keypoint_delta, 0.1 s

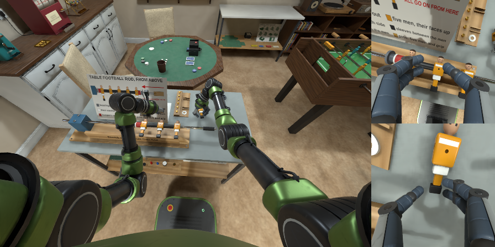R 108 726 581, 6 100 2, 91 -6 41, 34, tips 0 -26 146, 12 25 147, -12 25 147. L -176 558 458, -6 87 48, 100 2 8, 34, tips 0 26 145, 12 -25 146, -12 -25 146. Base. Camera 1543, 0 82 57, 100 0 0

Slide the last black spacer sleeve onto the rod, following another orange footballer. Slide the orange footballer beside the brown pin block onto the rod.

R510478504492498498484504494m500500500 L500500500504500500495500499t500500500i500500500m500500500 B500500500
